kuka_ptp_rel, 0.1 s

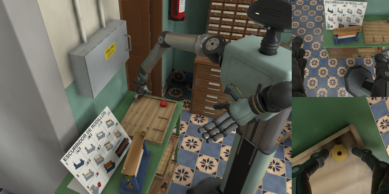R joints 49 81 -122 63 -17 4 -105, 212 -786 29, 2 -27 -96, -97 -23 5, 42, tips 0 -30 145, 23 102 129, 0 29 147, -23 101 131. L joints 103 62 -54 142 -71 17 -143, 415 88 621, 40 -62 -68, -85 -53 -2, 126, tips 0 76 145, 23 -74 147, 0 -74 147, -23 -74 147. Torso joints 939. Base. Camera 890 467 1195, -39 -67 -63, -85 53 -3

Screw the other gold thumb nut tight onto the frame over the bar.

R: GRIP(39.7)
R: SET_thumb({thumb_x 0.0, thumb_y 1.0, thumb_z 0.0})
R: SET_middle({middle_x 0.0, middle_y -2.3, middle_z 0.4})
R: SET_ring({ring_x 0.0, ring_y -1.4, ring_z 1.4})
